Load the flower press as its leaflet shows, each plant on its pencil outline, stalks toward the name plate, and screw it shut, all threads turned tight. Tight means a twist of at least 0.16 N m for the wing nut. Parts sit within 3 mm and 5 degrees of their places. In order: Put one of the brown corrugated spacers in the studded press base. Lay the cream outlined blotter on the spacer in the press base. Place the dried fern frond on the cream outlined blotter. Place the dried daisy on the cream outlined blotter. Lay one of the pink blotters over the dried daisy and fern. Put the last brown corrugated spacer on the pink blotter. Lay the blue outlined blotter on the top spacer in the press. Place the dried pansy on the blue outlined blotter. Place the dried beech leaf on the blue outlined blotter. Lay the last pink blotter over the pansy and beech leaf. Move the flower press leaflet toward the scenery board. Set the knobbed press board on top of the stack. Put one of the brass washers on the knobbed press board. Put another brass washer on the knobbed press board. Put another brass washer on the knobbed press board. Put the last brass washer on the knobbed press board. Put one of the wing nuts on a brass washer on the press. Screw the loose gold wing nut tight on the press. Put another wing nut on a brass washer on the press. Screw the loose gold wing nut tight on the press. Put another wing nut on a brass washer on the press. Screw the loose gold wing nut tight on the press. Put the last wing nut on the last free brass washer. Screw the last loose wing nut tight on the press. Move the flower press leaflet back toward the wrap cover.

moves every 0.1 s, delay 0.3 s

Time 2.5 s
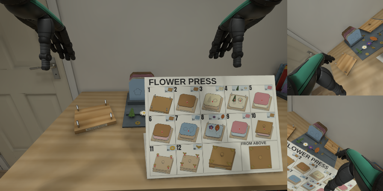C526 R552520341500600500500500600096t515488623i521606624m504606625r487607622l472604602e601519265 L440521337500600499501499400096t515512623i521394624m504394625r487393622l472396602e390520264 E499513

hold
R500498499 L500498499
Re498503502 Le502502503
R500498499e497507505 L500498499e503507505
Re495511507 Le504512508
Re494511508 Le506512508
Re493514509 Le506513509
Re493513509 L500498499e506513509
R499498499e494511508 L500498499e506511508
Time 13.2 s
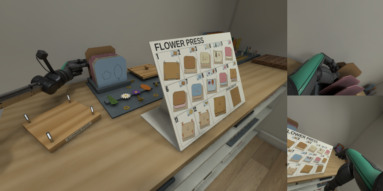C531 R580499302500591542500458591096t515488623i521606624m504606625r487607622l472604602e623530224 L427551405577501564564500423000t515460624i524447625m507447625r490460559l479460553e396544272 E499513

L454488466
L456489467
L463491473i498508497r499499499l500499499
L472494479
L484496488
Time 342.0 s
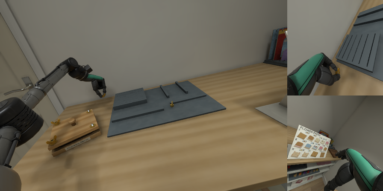C525 R609501233526591533556458571096t515488623i521606624m504606625r487607622l472604602e596533146 L424567414500600499450499413003t515467625i516441626m506455565r490458557l479459552e409534313 E539511

B462514533
B474509522
B488505510
hold
hold
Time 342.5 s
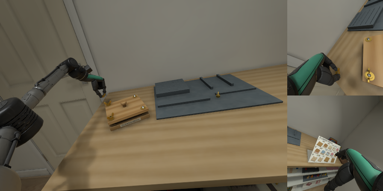C525 R609501233527591533556458571096t515488623i521606624m504606625r487607622l472604602e596533146 L425567414501600500450500413003t515467625i516441626m506455565r490458557l479459552e410534314 E539511

hold
hold
hold
hold
hold
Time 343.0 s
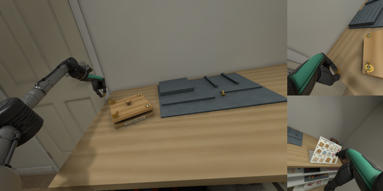C525 R609501233526591533556458571096t515488623i521606624m504606625r487607622l472604602e595533146 L425566414500600499450500413003t515467625i516441626m506455565r490458557l479459552e409534313 E539511

hold
hold
hold
L510495493
L522490485500499501500
L535485477
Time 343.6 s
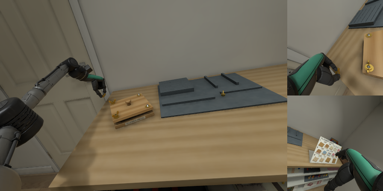C525 R609501233526591533556458571096t515488623i521606624m504606625r487607622l472604602e595533146 L424567414500600499450500413003t515467625i516441626m506455565r490458557l479459552e409534313 E539511

L542483472499499501500
L547484469
L549486469499498501500
L549489469
L549491468498498501500
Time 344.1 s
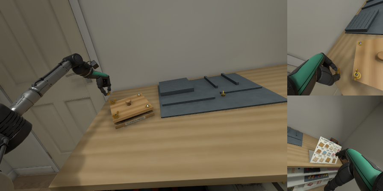C525 R609501233526591533556458571096t515488623i521606624m504606625r487607622l472604602e595533146 L439561405499600499451499413003t515467625i516441627m506455565r490458557l479459552e401535308 E539511

L549495467
L551497468e506494505
L550500468499499501500e508493506
Re500501501 L549502468e511491507
L543509472499498501500
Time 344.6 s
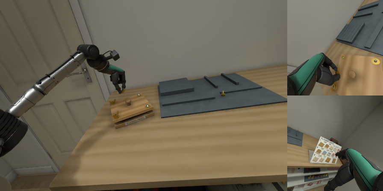C525 R609501233526591533556458571096t515488623i521606624m504606625r487607622l472604602e595532146 L463557389497600498454497411003t515467625i516441627m506455565r490458557l479459552e402535308 E539511

L536514478499499500500
L521519487
L507521494
L500515499
hold
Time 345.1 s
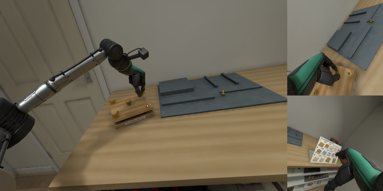C525 R609501233526591533556458571096t515488623i521606624m504606625r487607622l472604602e595532146 L484560375496600497456495410003t515467625i516441627m506455565r490458557l479459552e406533311 E539511

hold
hold
hold
hold
hold
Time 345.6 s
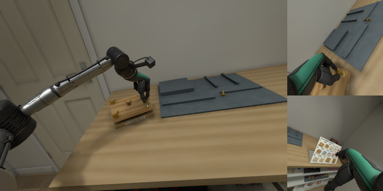C525 R609501233526591533556458571096t515488623i521606624m504606625r487607622l472604602e595533146 L485565375496600496456495410003t515467625i516441627m506455565r490458557l479459552e405534311 E539511

L498499500
hold
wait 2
L503503495499500500500
L505507492
L504506493
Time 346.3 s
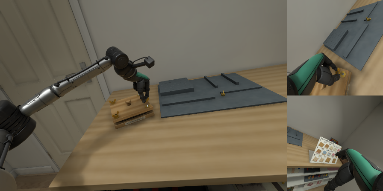C525 R609501233526591533556458571096t515488623i521606624m504606625r487607622l472604602e595533146 L485565375496600496456495410003t515467625i516441627m506455565r490458557l479459552e405534311 E539511

L501502497
hold
hold
hold
L499500500500499499500
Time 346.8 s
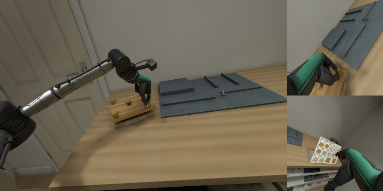C525 R609501233526591533556458571096t515488623i521606624m504606625r487607622l472604602e595533146 L486567372496600496456494410003t515467625i516441627m506455565r490458557l479459552e405534311 E539511

L499501500
L499502501
L499503501
hold
L500502500
L500502500
L500503500
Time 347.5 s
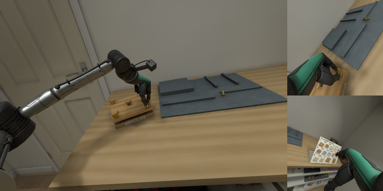C525 R609501233526591533556458571096t515488623i521606624m504606625r487607622l472604602e595533146 L486568373497600495457495410003t516467625i516442626m506455565r490458557l479459552e404535311 E539511

L500503500
hold
hold
L500502500500514500500
L500502500500528500500
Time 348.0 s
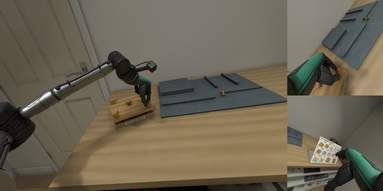C525 R609501233526591533556458571096t515488623i521606624m504606625r487607622l472604602e595533146 L486569373497600496457495410003t516467625i516442626m506455565r490458557l479459552e405535311 E539511

L500502500500541500500
L501502499500547500500
L501502499500552500500t498490497i501508497e507498505
L501502499501550500500
L501501499501534499500
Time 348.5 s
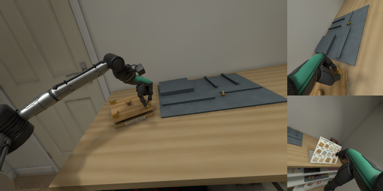C525 R609501233526591533556458571096t515488623i521606624m504606625r487607622l472604602e596533146 L486569373495600498420495441003t517467625i516441626m506455565r490458557l479459552e404536310 E539511

hold
hold
L500501500
hold
Lt500495499i501504499
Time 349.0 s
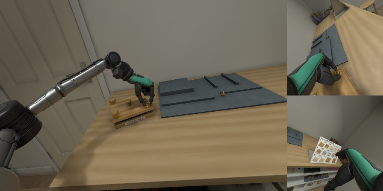C525 R610501233526591533556458571096t515488623i521606624m504606625r487607622l472604602e595533146 L486569373496600501401496484003t516467625i516442626m506455565r490458557l479459552e408535313 E539511

Lt500501500i500501500
L501500500499512503500i500499500
L501499499499532507500t500502500i500498500
L502497499500548510500t500502500i500498500
L502496498502554510500t500503500i500498500e548487518
L501496497503555508500t499503500i499495499m500501503r500502502l500501502
L500496496504555505500t498502499m500502504r500501504l500501504
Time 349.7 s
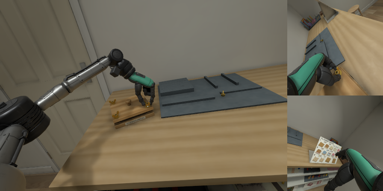C525 R609501233526591533556458571096t515488623i521606624m504606625r487607622l472604602e595533146 L486569372489599503403488520007t517469625i516439626m506455565r490458557l479459552e417534317 E539511

L500496497502531503500t497500499m500500503l500501503
L501492500501488502500i500499499m500502504r500500502l501502503
L500488502500452501500t496498499i500501499m500501504r500500502l501501503e473495493
L500487503500438500500i500502500r500500502l501501503
L500489502499436499500t500499500m500500502r500500502
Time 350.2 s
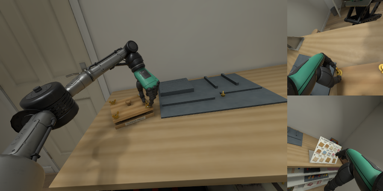C525 R610502233526591533556458571096t515488623i521606624m504606625r487607622l472604602e595533146 L486567372486598514430480568012t516472625i515434625m506457569r490459561l478461555e430531321 E539511

L500492503500436499500m500499502r500500502l500500502
L499495503500437499500r500500502
L499497503500437499500r500500502e479499491
Re500501500 L498499502500437499500m500499501
L498499501500437499500r500501501e494495495
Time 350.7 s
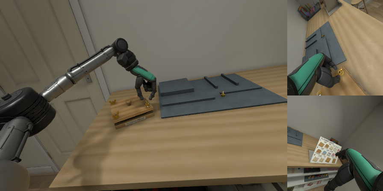C525 R610502233526591533556458571096t515488623i521606624m504606625r487607622l472604602e595533146 L486562373480598494407479471010t514471624i515435625m507457573r490459564l479462559e415531316 E539511

L497501501499437500500
L498498501499437500500
L497500500499437500500e516488505
L497500499500437500500
L497501498499436500500
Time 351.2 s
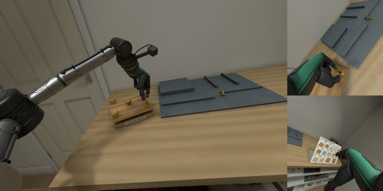C525 R609501233526591533556458571096t515488623i521606624m504606625r487607622l472604602e595532146 L486562373497598479482479404010t514471624i515435625m507457574r490460566l479461559e413528314 E539511

L498504497499436501500e531490509
L499509498499450501500
L499515499499473501500
L499516500499504501500
L501509501500535501500
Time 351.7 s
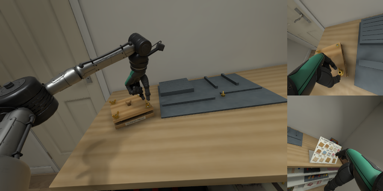C525 R610501233526591533556458571096t515488623i521606624m504606625r487607622l472604602e595533146 L485563373517598487573479435010t514471624i515436625m507457574r490460566l479461559e424524318 E539511

L502502501500555500500
L502500501500563500500e472508490
L502500500501564500500t499499500
L502499500501564500500
L502499499501564500500t498499500
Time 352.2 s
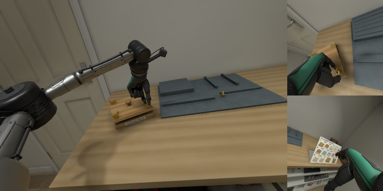C525 R610501233526591533556458571096t515488623i521606624m504606625r487607622l472604602e595533146 L486567373507598480529478407010t516471624i515435625m507457574r490460566l479461559e417528316 E539511

L502499499501564500500e492507496
L502500499501564500500
L502500498501564499500t497499500i500502500
L501500498500564499500e512499507
L501500498500564499500
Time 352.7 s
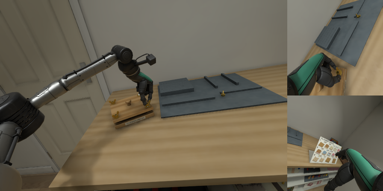C525 R610501233526591533556458571096t515488623i521606624m504606625r487607622l472604602e595533146 L486568373485598485431478431010t516471625i515435625m507457574r490460566l479461559e411531314 E539511

L500500498500564500500
L500500497500564500500
L499500497500564500500e538495512
L499500498500564499500t497500499
L500497499500538499500
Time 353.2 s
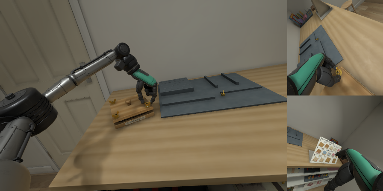C525 R609501233526591533556458571096t515488623i521606624m504606625r487607622l472604602e595532146 L486567372480598506406479528009t515470625i515435626m507457574r490460566l479461559e421531318 E539511

L501494500499492500500i501502499
L501489502499455500500i500501499
L500488502499440500500t499500500i500499500e465497490
L500489502500437499500t502500500
L500492502500437499500
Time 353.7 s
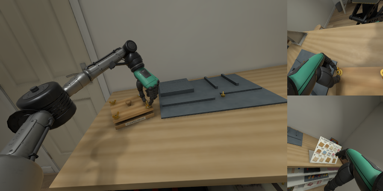C525 R610502233526591533556458571096t515488623i521606624m504606625r487607622l472604602e595533145 L487566372482598511417479552008t513470624i516437625m507457574r490460566l479461559e427531320 E539511

L500493503500437499500
L498497502500437499500
L498498502500437499500e487496492
L498500501499437499500
L498499501499436499500
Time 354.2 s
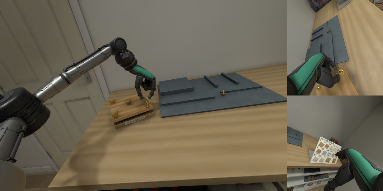C525 R609501233526591533556458571096t515488623i521606624m504606625r487607622l472604602e595532146 L486562373482598490415479452009t515470624i515436625m507456574r490460566l479461559e413530314 E539511

L497501501499436500500
L497500500499437500500e516488505
L498500499499437501500
L497500498499437501500
L498503498499437501500
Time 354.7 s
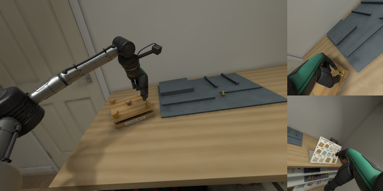C525 R609501233526591533556458571096t515488623i521606624m504606625r487607622l472604602e595532146 L486562373502598479503479402009t515470624i515436625m507456574r490460566l479461559e414527314 E539511

L498509498499450501500e527494508
L500516498499472501500e514498504
L499516499
hold
hold
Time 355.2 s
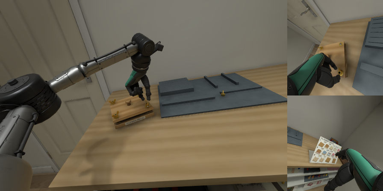C525 R609501233526591533556458571096t515488623i521606624m504606625r487607622l472604602e595532146 L485565373517598488578479441009t515470624i515436625m507456574r490460566l479461559e425523318 E539511

Lt500500501
hold
L500500500500504500500
L501500501500524500500
L501500501500547500500
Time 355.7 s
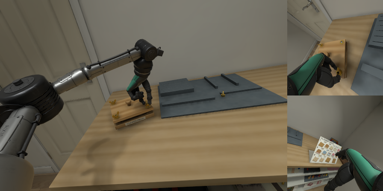C525 R610502233526591533556458571096t515488623i521606624m504606625r487607622l472604602e595533146 L485568373517598488578479441010t515471625i515436625m507456574r490460566l479461559e425524318 E539511

L502499501501560500500
L502499501501563500500t499500499e471509489
L502499501501563500500
L502499500501564500500
L502499499501564500500t498499500i500501500
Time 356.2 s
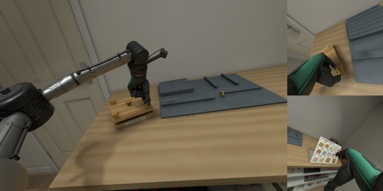C525 R610502233526591533556458571096t515488623i521606624m504606625r487607622l472604602e595533146 L486568373504598479519479404010t517471625i515435626m507456574r490460566l479461559e416528316 E539511

L502499499501564499500t497499500
L502500498500563499500e502503502
L501500498500563499500
L501499498500563500500t497499499
L501500497500564500500e524498511
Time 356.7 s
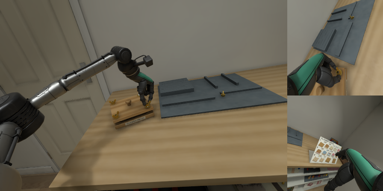C525 R610501233526591533556458571096t515488623i521606624m504606625r487607622l472604602e595533146 L486568373483598487424479439010t516471625i515435626m507456574r490460566l479461559e411532314 E539511

L501500497500564499500i500502499
L500500497500564499500t497499500
L499500497500564500500e539496511
L499499497500556500500
L500495499500516500500
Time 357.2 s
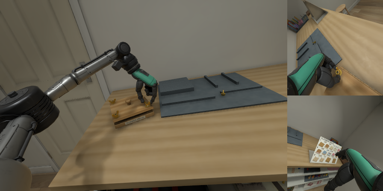C525 R609501233526591533556458571096t515488623i521606624m504606625r487607622l472604602e595532146 L486567372481598508410479538009t515471624i515436625m507456574r490460566l479461559e423530319 E539511

L501493501499471500500
L501489503499443500500i500499501e467498491
L500488503499437500500t502500500e465496488
L500490502499437499500i500499500e467498487
L500491502500437499500e471500488
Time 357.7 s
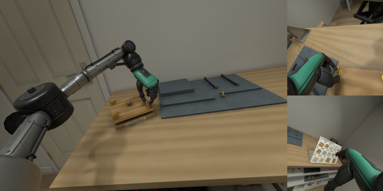C525 R610502233526591533556458571096t515488623i521606624m504606625r487607622l472604602e595533146 L486565373481598509412479543009t512470624i515437625m507456574r490460566l479461559e425530319 E539511

L498496502500437499500e476499488
L498499502500437499500
L498500502499437499500
L498500501499437500500
L497499501499437500500
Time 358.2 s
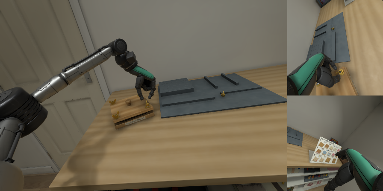C525 R610501233526591533556458571096t515488623i521606624m504606625r487607622l472604602e595533146 L486562373483598488421479443009t515470624i515436625m507456574r490460566l479461559e412529314 E539511

L497500500500437500500e513489504
L497500499500436500500
L498500499499436500500
L498502498498437500500e530488509
L498505498498441501500
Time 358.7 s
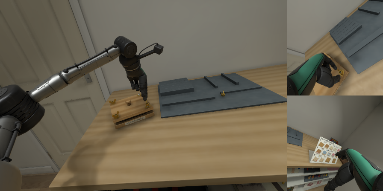C525 R609501233526591533556458571096t515488623i521606624m504606625r487607622l472604602e595532146 L485562373504598480513479403009t515470624i515436625m507456574r490460566l479461559e415525315 E539511

L499511498499461501500
L500517499499487501500
L500514500500521501500
L501506501500546501500e477508494
L502500501500560500500e472507491
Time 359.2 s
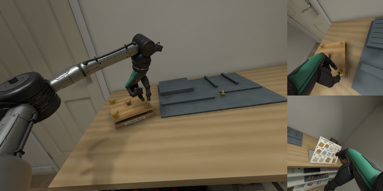C525 R609501233526591533556458571096t515488623i521606624m504606625r487607622l472604602e595532146 L485566373517598488577479440009t515470624i515436625m507456574r490460566l479461559e425523318 E539511

L502499501500563500500t499500500
L502499500501564500500
L502499500501564500500t498500500
L502499499501564500500e487508494
L502499499501564499500
